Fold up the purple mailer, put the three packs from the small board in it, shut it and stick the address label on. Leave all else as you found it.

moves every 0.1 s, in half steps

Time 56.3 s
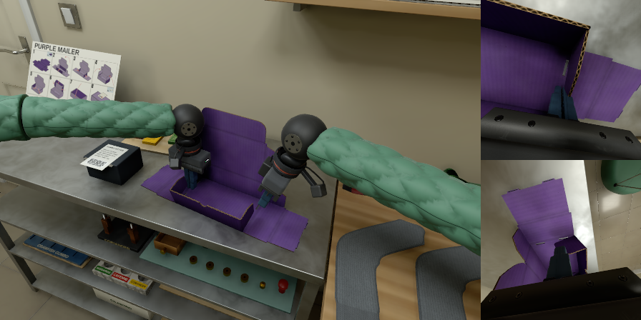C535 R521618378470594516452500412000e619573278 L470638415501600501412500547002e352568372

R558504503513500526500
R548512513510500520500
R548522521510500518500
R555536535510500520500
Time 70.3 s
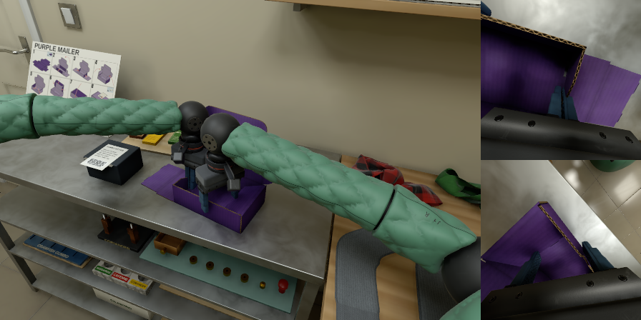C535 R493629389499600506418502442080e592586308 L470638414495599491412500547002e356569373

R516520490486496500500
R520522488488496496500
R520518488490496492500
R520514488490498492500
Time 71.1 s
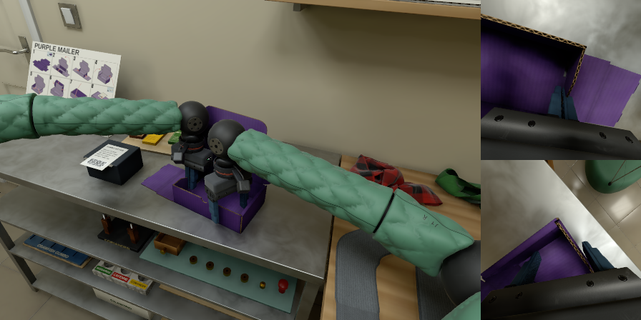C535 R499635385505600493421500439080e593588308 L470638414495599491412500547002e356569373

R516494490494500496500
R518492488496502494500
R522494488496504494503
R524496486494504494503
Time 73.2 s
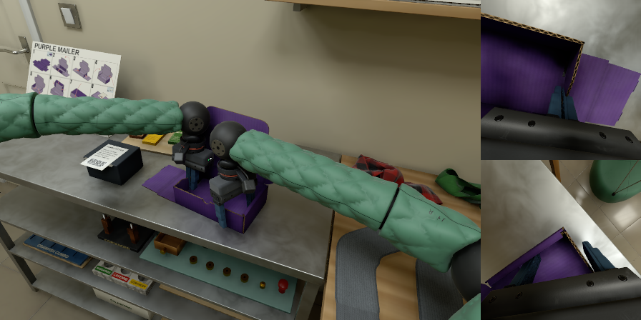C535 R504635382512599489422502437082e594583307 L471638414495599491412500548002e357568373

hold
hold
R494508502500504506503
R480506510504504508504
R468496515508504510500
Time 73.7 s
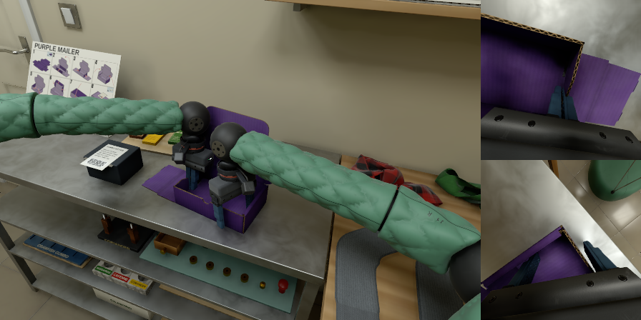C535 R503636383509599490421501438086e593584307 L471638414495599491412500548002e357568373

R464482517510502510500
R476462510
R488444504
R496428500e490466504
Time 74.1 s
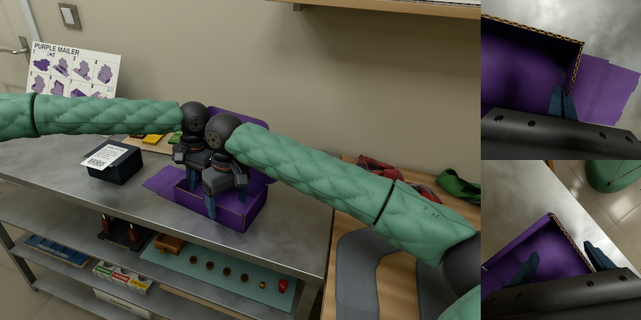C535 R497629386505600494421500439086e591582309 L471638414495599491412500548002e357568373

R502426500e494464500
R508444500502496500500e498476498
R516470500502490502500e506492494
R528490499502482502500
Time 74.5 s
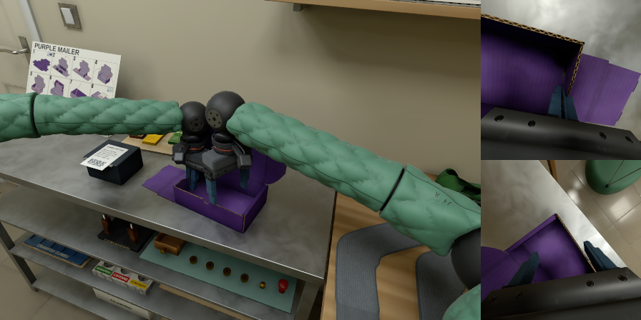C535 R499618386504600495423500436086e592576308 L471638414495599491412500548002e357568373

R538498501502474504503
R546506499504468504500
R554508499504464504503
R550506499504466504500
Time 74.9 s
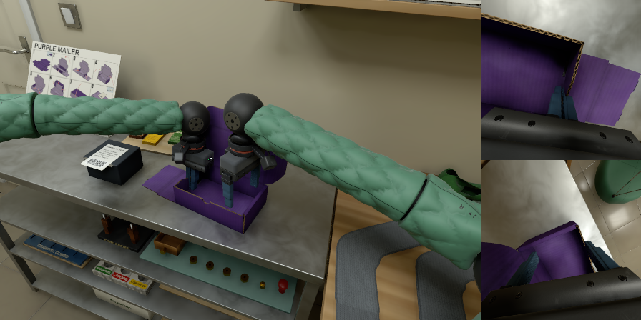C535 R508619386502600498438500421090e598579303 L471638414495599491412500548002e357568373

R542504501504472504500
R526506501502482504500
R514508500502490502500
R504510500500496500500
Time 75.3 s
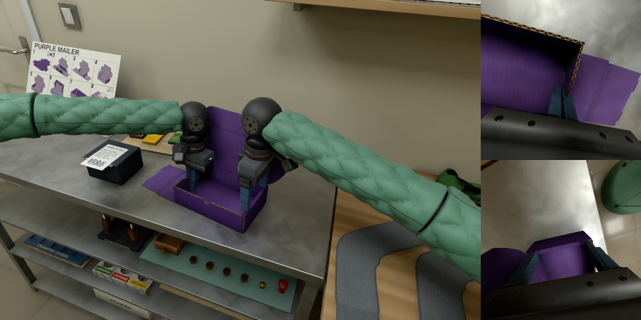C535 R514620386500600500451500413090e603582299 L471638414495599491412500548002e357568373

R502510498500498500500
R500512500
R500512500
R498512500
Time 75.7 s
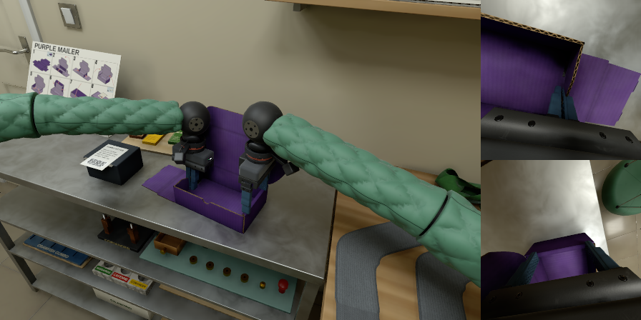C535 R515622386500600500452500412090e603583298 L471638414495599491412500548002e357568373

R500518500
R500522500
R500526500e498508502
Re498508502
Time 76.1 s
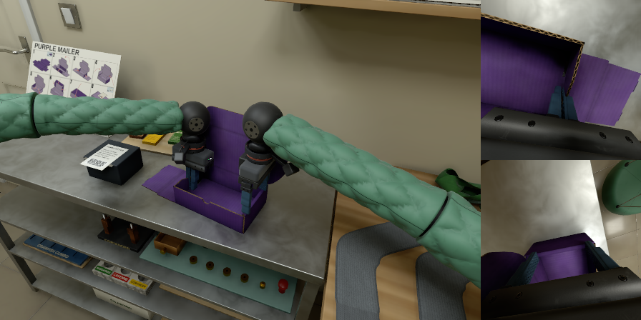C535 R515622386499600500452500412090e604583298 L471638414495599491412500548002e357568373

R500526498
hold
hold
R500528498 L490530498496500506510
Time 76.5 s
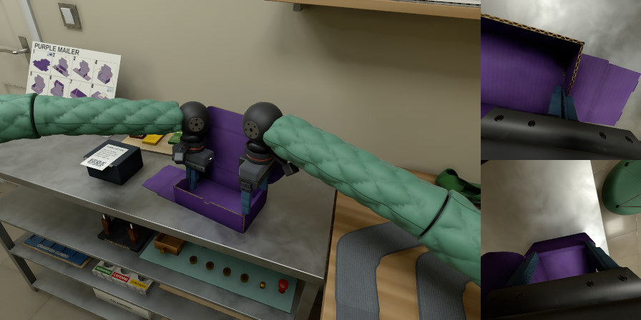C535 R515622386499600500452500412090e603582298 L471638414495599491412500548002e357569373

R500530498 L490522498
L490516498
L492510498496500504506
L496504498502500500500
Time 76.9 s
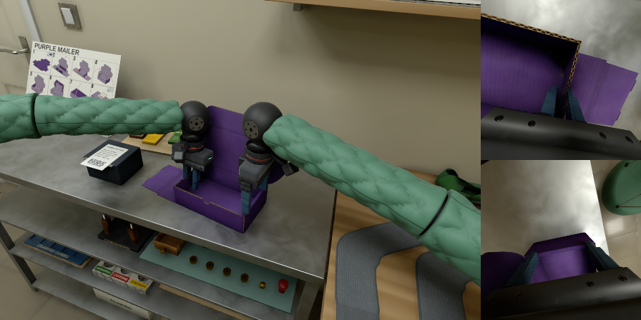C535 R515622386500600500452500412090e604582298 L470638414494599489412500548017e357569373

L504500498508500498508
L510494498514500494500e498494500
L514486498516502490508e494490498
L516480498518502488500
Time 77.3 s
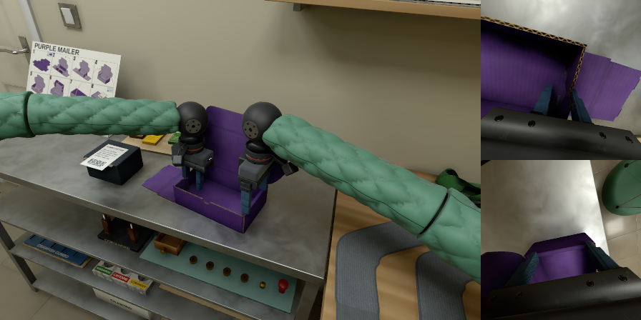C535 R515622386500600500452500412090e604581298 L472636414499600500413500548033e355567372

L516480500518502490507
L518480500518500490500
L520484498518500488500
L524490494518500488500
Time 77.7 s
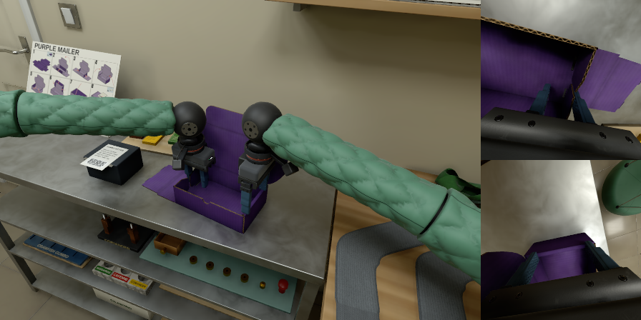C535 R515622386500600500452500412090e604582298 L476633414507599513413500549040e352565371

L532494491520502488500
L540496491522500488500
L544498491524500486500
L538498497522500488500e516504506
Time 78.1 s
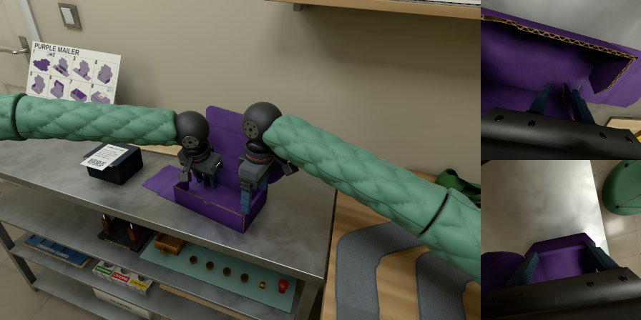C535 R515622386500600500452500412090e604582298 L483633413515595528413500549040e352566371

L534498501518500490500e518502506
L528498505512500492500e520502506
L526498507508500494500
L522498510506502496500
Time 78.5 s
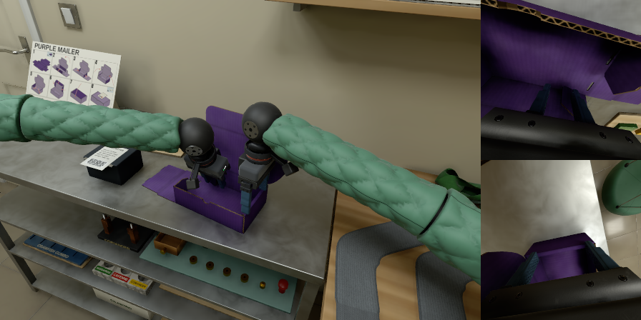C535 R515622386500600500452500412090e604582298 L489633414520591536413500549040e355565372

L520498510
L512500506502500498500
hold
hold
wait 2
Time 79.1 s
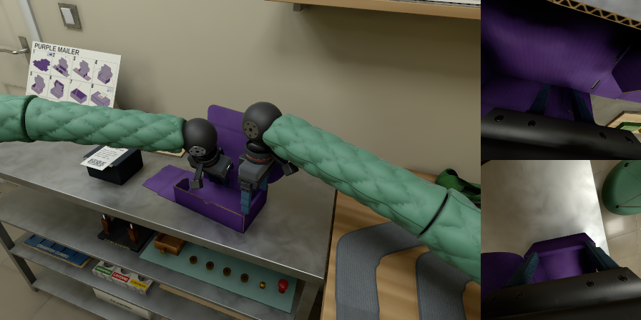C535 R515622386500600500452500413090e604582298 L491633415521591537413500549040e357565372

L496484496498500502500
L488470492496500504500
L482456488494500504500
L478452486494500504500
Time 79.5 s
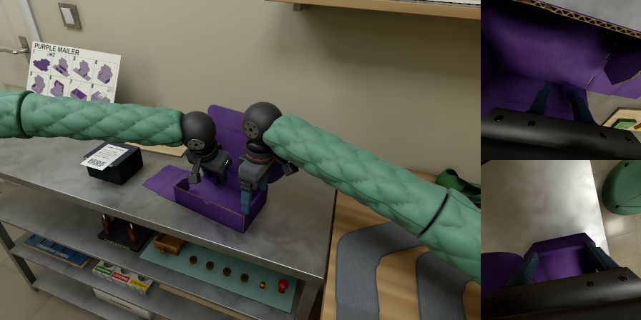C535 R515622386500600500452500413090e604582298 L489628414519592534413500549040e355563372

L476454488492502504500e488480492
L476460488492504504505
L478472492494510506500
L478484494496516506508
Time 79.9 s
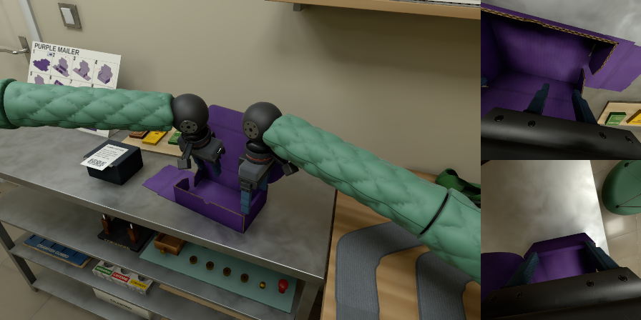C535 R515622386500600500452500413090e604582298 L484620412517594529414500552045e351559369

L474492495498526506500
L466492493496534508508
L460494491496538508500
L458492493496538508508
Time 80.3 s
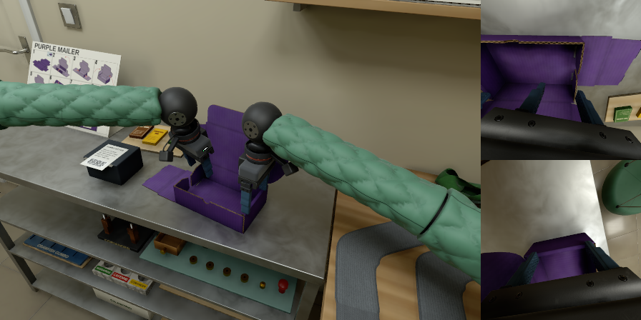C535 R515622386500600500452500413090e604582298 L477619411518596523428497569060e345561367

L458494493496538508500e474512492
L460492493494536510507e478506492
L460492493494538510500e478506492
L460494493496538508508
